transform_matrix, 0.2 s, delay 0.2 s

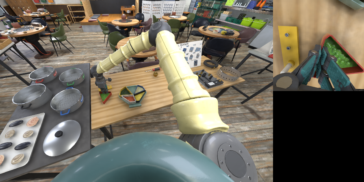R 749 9 42, 0 0 -100, -94 33 0, 2. Camera 122 -32 684, 60 -27 -75, -41 -91 0
matrix: -0.334 -0.943 0.001 0.749 -0.943 0.334 -0.003 0.009 0.002 -0.002 -1.000 0.042; gripper: 0.002

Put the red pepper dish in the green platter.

matrix: -0.322 -0.947 0.000 0.747 -0.947 0.322 -0.001 -0.017 0.001 -0.001 -1.000 0.106; gripper: 0.000
